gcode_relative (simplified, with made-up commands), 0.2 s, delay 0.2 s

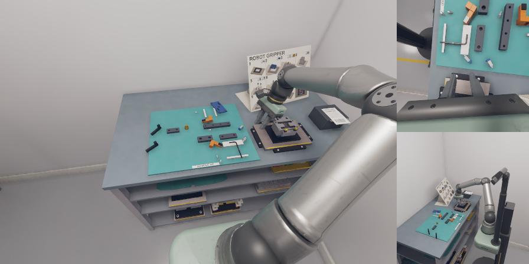R 484 -212 120, -10 26 -96, 98 19 -5, 28. Base. Head -9 49. Camera 9 138 660, 65 -10 -75, -15 -99 0

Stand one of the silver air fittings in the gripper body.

G91 G1 X1.7 Y10.9 Z-22.9 A2.9 B-3.9 C12.0 S28.3
